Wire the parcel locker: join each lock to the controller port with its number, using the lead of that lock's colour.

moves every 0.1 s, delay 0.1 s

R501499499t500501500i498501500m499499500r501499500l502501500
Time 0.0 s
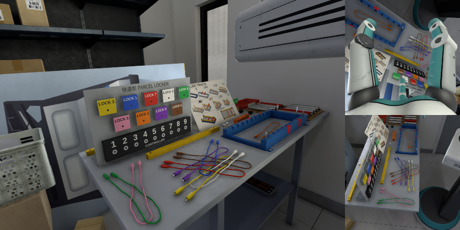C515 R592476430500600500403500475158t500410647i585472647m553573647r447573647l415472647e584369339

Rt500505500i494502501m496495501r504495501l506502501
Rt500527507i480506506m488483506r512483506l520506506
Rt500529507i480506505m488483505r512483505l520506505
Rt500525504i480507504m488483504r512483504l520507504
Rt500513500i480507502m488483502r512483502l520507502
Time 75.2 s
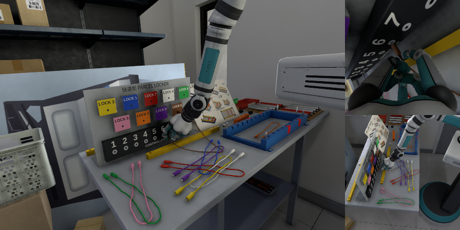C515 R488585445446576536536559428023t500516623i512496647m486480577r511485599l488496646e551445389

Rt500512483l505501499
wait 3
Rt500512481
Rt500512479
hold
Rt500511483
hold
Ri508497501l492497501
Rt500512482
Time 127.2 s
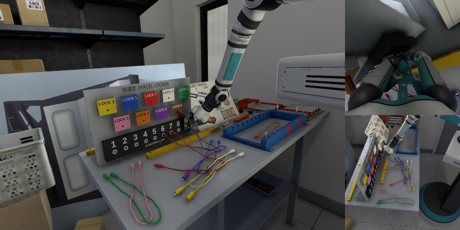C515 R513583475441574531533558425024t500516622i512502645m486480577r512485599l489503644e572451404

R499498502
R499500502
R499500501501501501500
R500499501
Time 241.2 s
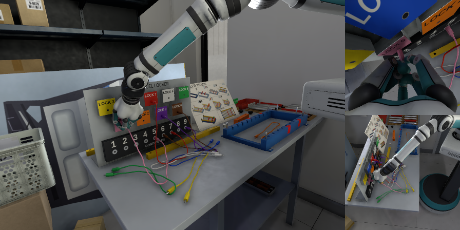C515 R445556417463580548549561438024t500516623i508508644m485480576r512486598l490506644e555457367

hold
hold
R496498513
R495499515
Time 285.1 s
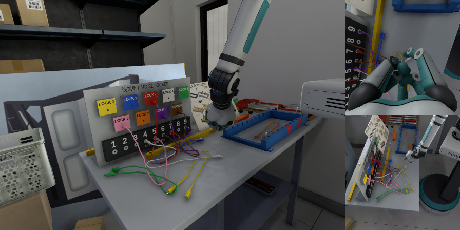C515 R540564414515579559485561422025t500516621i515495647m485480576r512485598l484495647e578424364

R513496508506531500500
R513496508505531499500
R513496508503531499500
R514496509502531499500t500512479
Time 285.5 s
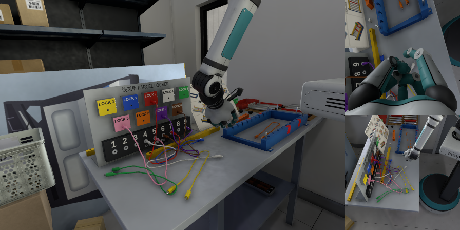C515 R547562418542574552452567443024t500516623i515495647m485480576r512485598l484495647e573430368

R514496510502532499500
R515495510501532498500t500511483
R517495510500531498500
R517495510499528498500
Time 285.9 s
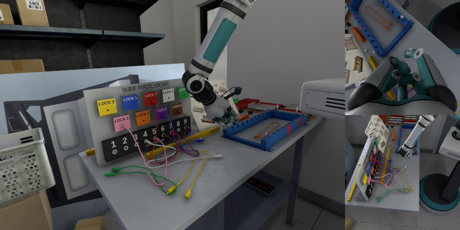C515 R553560422564572528433569474025t500516622i515495647m485480576r512485598l484495647e572435378

R518495510499524498500t500511481
R520495509499515499500t500512480
R519495508500506500500t500512479
R512496504
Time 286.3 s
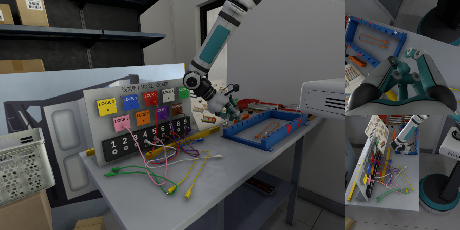C515 R561559426571571503430571497024t500516622i515495647m485480576r512485598l484495647e574438387

R505498500500500500500t500511482
hold
R501499500
hold
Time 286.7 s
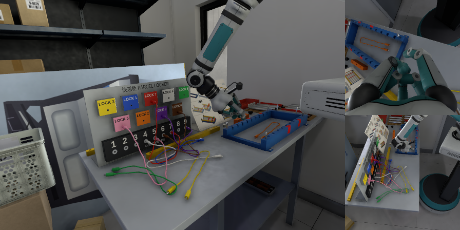C515 R564558427571571502429571498025t500516622i515495647m485480576r512485598l484495647e576437388

Rt500512480
Rt500512479 B499502500
B496509500
Rt500511482 B492519500
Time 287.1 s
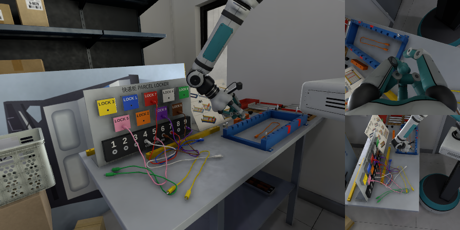C515 R563558426571571502429571498025t500516621i515495647m485480576r512485598l484495647e575437387

B488529500
B485536500
B483540500
Rt500512480 B482540500
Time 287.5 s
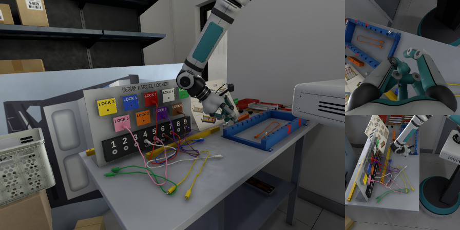C515 R551558418571571502429571498024t500516622i515495647m485480576r512485598l484495647e566437380

Rt500512479 B483539501
B485535501
Rt500511482 B488528500
B491519500
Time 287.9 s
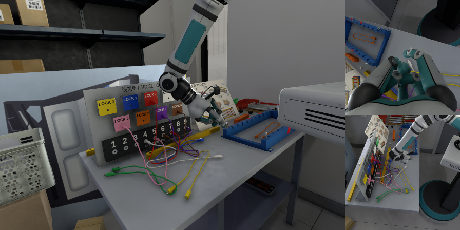C515 R537558406571570502430571498025t500516621i515495647m485480576r512485598l484495647e551437369

B495510500
hold
Rt500512480
Rt500512479
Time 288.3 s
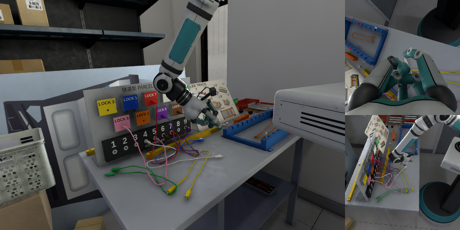C515 R534558404571571502429571498024t500516623i515495647m485479576r512485598l484495647e546437365

hold
Rt500511482
hold
hold
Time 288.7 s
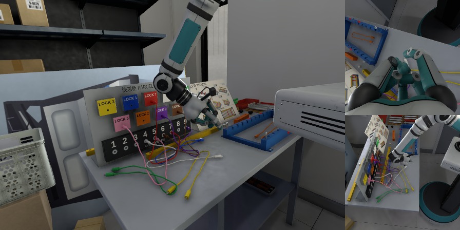C515 R534558404571571502430571498025t500516622i515495647m485480576r512485598l484495647e546437365

R501500500
R496508505t500512480
R490518511t500512479
R486527517
R485533519501500501500t500511482
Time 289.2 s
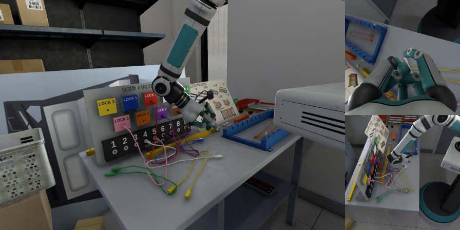C515 R531562406571570502430571498025t500516621i515495647m485480576r512485598l484495647e544442367

R487535517
R491533514
R497527509
R501520505t500512480
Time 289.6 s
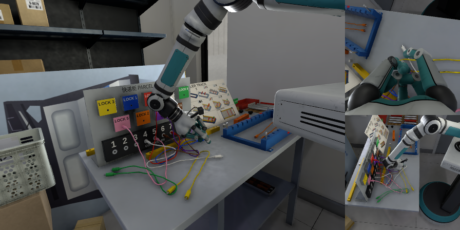C515 R525577414571571502429571499024t500516622i515495647m485480576r512485598l484495647e538458373

R502510502500500500500t500512479
hold
Rt500511482
hold
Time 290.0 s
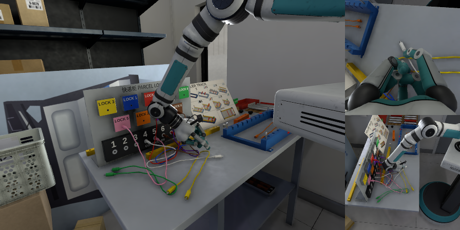C515 R525583415571570502430571499025t500516621i515495647m485480576r512485598l484495647e537463374

R503500499
R511507499500500498500
R519514498500499496500t500512480
R522520498500499496500t500512479
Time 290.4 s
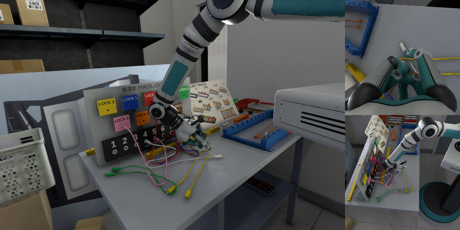C515 R527584415572570502430572499024t500516622i515495647m485479576r512485598l484495647e537464375

R520521498500500497500
R513518499500500498500t500511482
R507513499
R504506499
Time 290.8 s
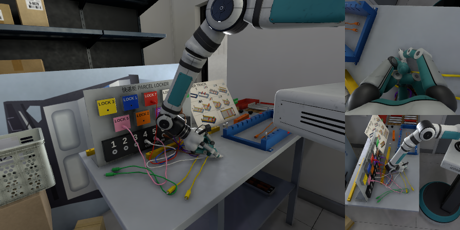C515 R535593415575566502434575498025t500516621i515495647m485480576r512485598l484495647e537470377

R502501499
Rt500512481
Rt500512479
Rt500512480
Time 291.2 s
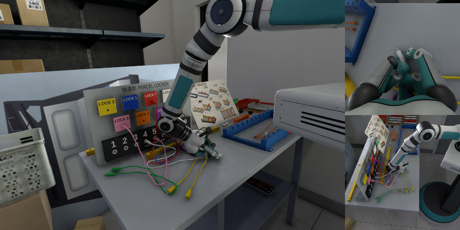C515 R535595415575566502434575498024t500516622i515495647m485479576r512485598l484495647e537471377

Rt500512482
Ri489504496l511503496
Ri487504494l513504494
Ri487504493l513504494
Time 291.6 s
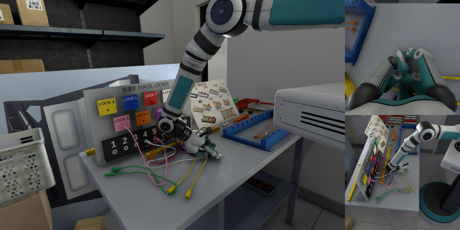C515 R535595415575566502434575498025t500516621i514496646m485479576r512485598l486496646e537471377

Rt500512481i485505491l515505492
Rt500512480
hold
Rt500511483l515503491
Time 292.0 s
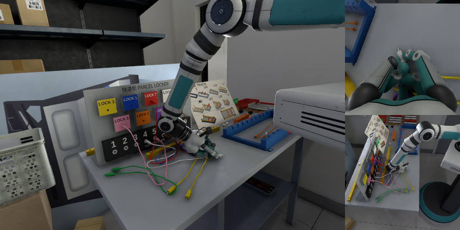C515 R535595415575566502434575498025t500516621i511497645m485479576r512485598l488497646e537471377

hold
hold
hold
R505500505500493502500
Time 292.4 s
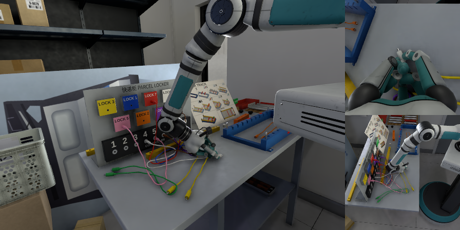C515 R535595415575566502434575498025t500516622i511497646m485479576r512485598l488497646e537471377

R510499511500485504500
R512499512500481505500
R512498512499479506500
R512498513498478507500
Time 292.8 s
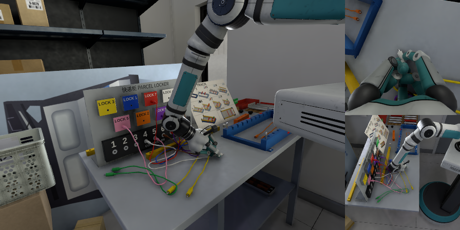C515 R538595419570569516432572485025t500516621i511498646m485479576r512485598l489498646e538465377

R512498514497479507500
R512498514498484506500
R511499513498490504500
R507499508499495502500
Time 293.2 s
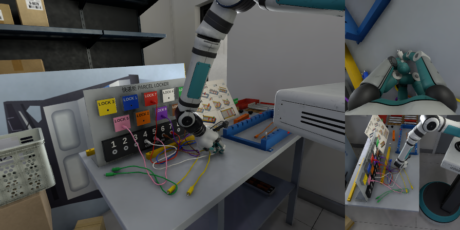C515 R542594426556577531433564462024t500516623i511499645m485479576r512485598l489499646e543455377

hold
hold
hold
Ri508497500l492497500
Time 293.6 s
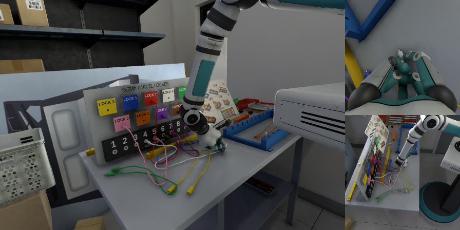C515 R543594429554578533434563459025t500516622i511500645m485480576r512485598l489499646e544454378

hold
Rt500512480i508497500l492497500
Ri506498500
Ri500498501l500499501
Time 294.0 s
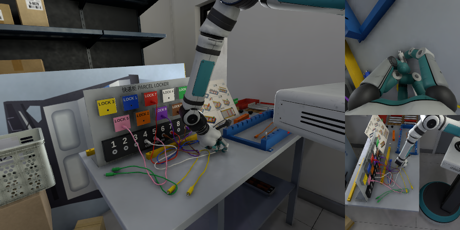C515 R543594429554578533434563459025t500516622i518497645m485479576r512485598l482496645e544454378

Rt500511483i497499502l503499501
hold
hold
Ri498500500l502500500
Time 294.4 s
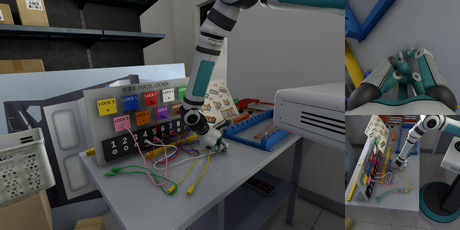C515 R543594429554578533434563459025t500516622i517496647m485480576r512485598l483495646e544454378

Rt500512480
Rt500512479
hold
R501499500501501499500t500511483
R498499499504506492500
R495500497508511485500
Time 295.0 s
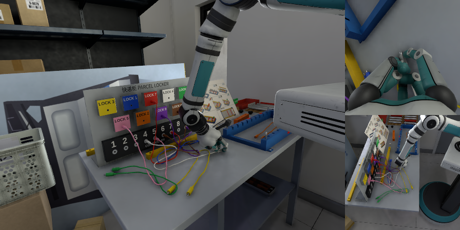C515 R543594429559574533436567463025t500516622i515495647m485480576r512485598l485495646e543457378

R496502497506508489500t500511481
R499503498502503496500
Rt500512479
hold
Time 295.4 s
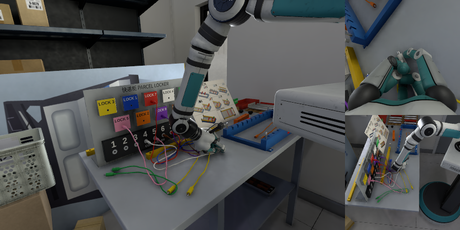C515 R542595428568566532441576472024t500516622i515495647m485479576r512485598l485495646e539464377

Rt500512482
hold
Ri496501500l504501500
Ri486504493l513504494
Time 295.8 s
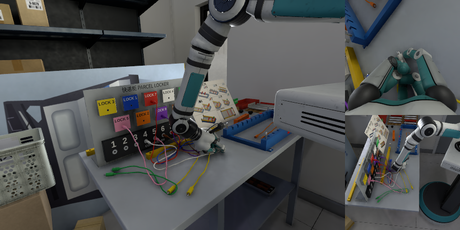C515 R542595428568566532441575472025t500516622i515496647m485479576r512485598l485495646e539464377

Rt500512481i486504493l514504494
Rt500512479i484505490l516505490
Rt500512480i483504489l517505489
Rt500511482
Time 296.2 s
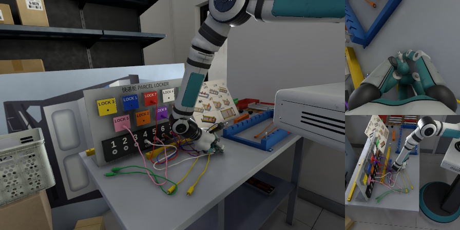C515 R542595428568566532441575472025t500516621i511498646m485479576r512485598l488497646e539464377

Rl516503490
hold
Ri484502490
Rt500512481
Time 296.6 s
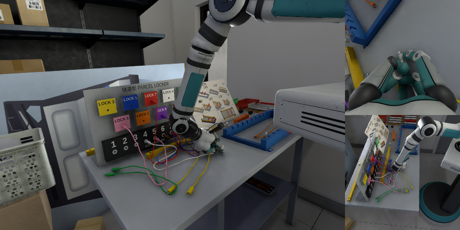C515 R542595428568566532441575472025t500516621i511498646m485479576r512485598l488497646e539464377

hold
hold
hold
hold
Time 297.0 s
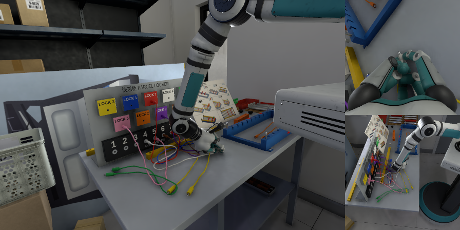C515 R542595428568566532441575472025t500516621i511498645m485479576r512485598l488497646e539464377

R502499500
R503489501
R504477502500499500500
R503465502498494501500
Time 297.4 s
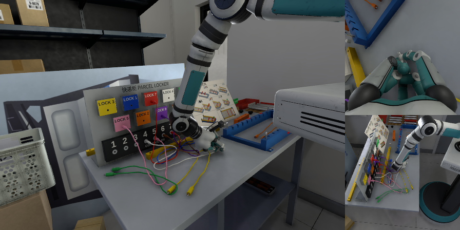C515 R542591428568566532441575472025t500516623i511499645m485479576r512485598l488498646e539463377

R501459502495488502500
R498457502493483503500
R494458502491478503500
R489461503491474502500
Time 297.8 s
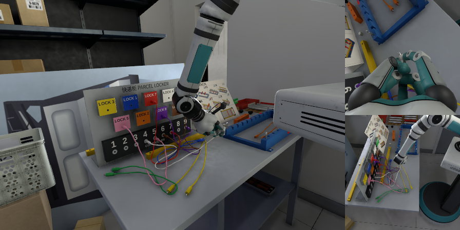C515 R541572430556572541448569450025t500516622i511499645m485479576r512485598l488498646e548440371

R486464505492472502500
R483468506493472502500
R481472507493471501500
R479475507494471500500
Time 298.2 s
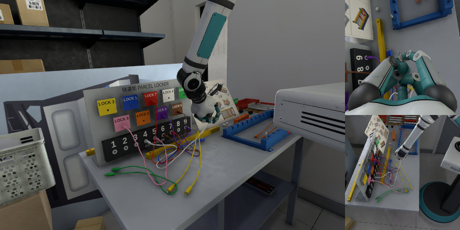C515 R532558433534578552475561425025t500516621i511499645m485479576r512485598l488498646e558426363

R478477508496471499500
R478477509497470498500
R478477509498470498500
R477476509500470498500
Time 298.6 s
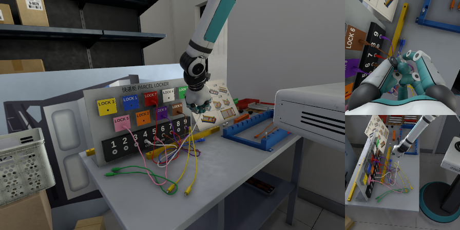C515 R522550436514580558509557418025t500516622i511499645m485479576r512485598l488498646e563420360

R476476510501470498500
R475475511503471498500
R474475513504473497500
R475483518504477497500
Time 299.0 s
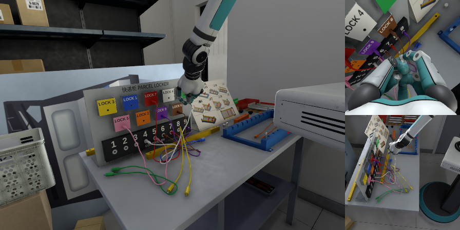C515 R510539441490579561546558432025t500516621i511499645m485479576r512485598l488498646e569415357

R476492524504482498500
R480499525503489499500
R485502520
R492501510
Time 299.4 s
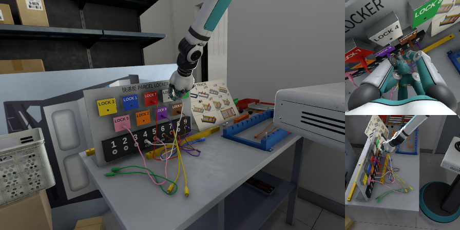C515 R498537452478576561561559447025t500516623i511499645m485479576r512485598l488498646e567419362

R499499502
hold
R502499499
R501499500500499500500
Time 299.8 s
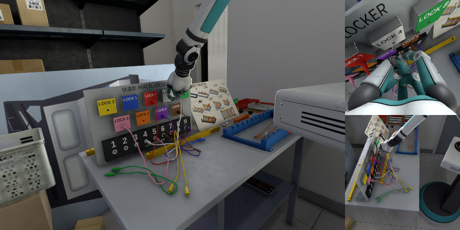C515 R498537452478576561561559447025t500516621i511499645m485479576r512485598l488498646e566420363

hold
hold
hold
R498499504498501498500
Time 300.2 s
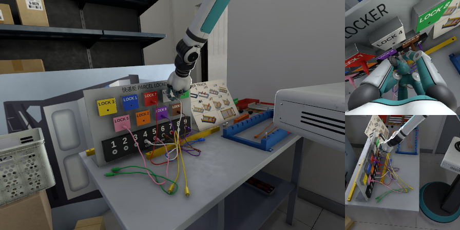C515 R498537452478576561561559448025t500516623i511499645m485479576r512485598l488498646e566420363

R494500508495501497500
R492500510494500497500
R493500509495499497500
R495499506497499498500
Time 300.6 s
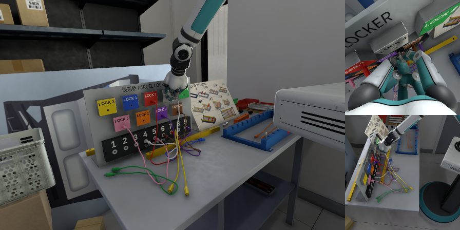C515 R494538456482581556564553444025t500516622i511499645m485479576r512485598l488498646e564422365

R498499504
R499498503
R499498503
R499498501
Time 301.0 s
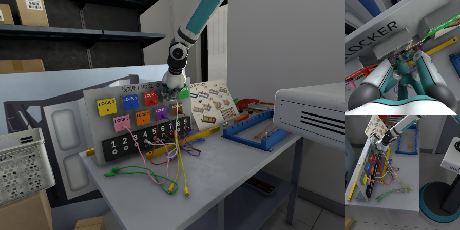C515 R493538458483582554565551443025t500516622i511499645m485479576r512485598l488499646e563424367

hold
hold
hold
R500499500
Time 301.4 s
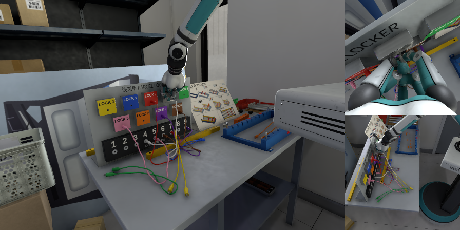C515 R492538458483582554565551443025t500516622i511500645m485479576r512485598l488499646e562425367

R499499500
R498498500
R499497501
R502497502
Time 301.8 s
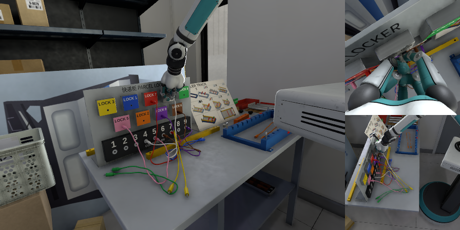C515 R492538458483582554565551443025t500517621i511502644m485479576r512485598l488499646e562425368

R505498503
R504499503
hold
R500497502
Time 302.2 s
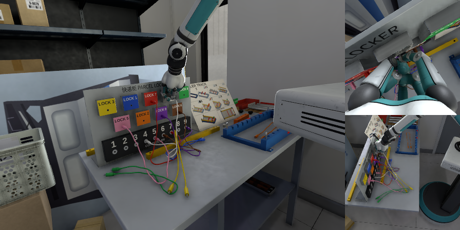C515 R492538459483582554565551443025t500516622i510501644m485479576r512485598l487501646e562425368

R499496502
R499498501
R500500501
R501501501
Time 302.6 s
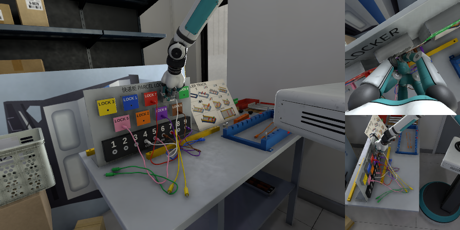C515 R492538460483582554565551443025t500516622i510502644m485479576r512485598l486502645e562426368

hold
R500498500
R500496500
hold
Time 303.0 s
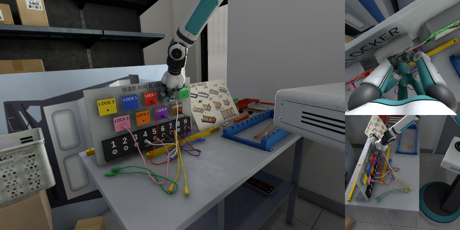C515 R492537460483582554565551443025t500516622i510502644m485479576r512485598l486502645e562426368

hold
hold
hold
Rt500511483i508497501l494498500
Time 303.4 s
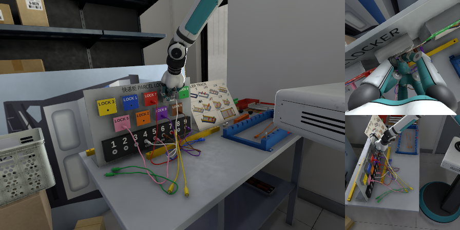C515 R492537460483582554565551443025t500517622i510502644m485479576r512485598l486502645e562425368

Rt500511481i508497500l492497500
Ri508497500l492497500
Rt500512479i508497500
Ri502497501l501497501
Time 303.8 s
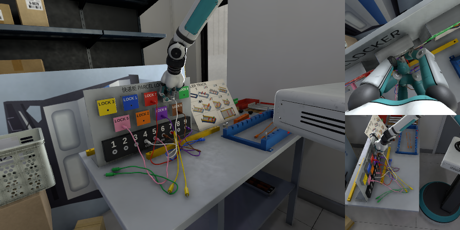C515 R492537460483582554565551443025t500516622i517499644m485479576r512485598l480499645e562426368

Rt500511482i499497502l504497501
Rt500511483i496498502l505497501
Ri495499501
Ri492498500
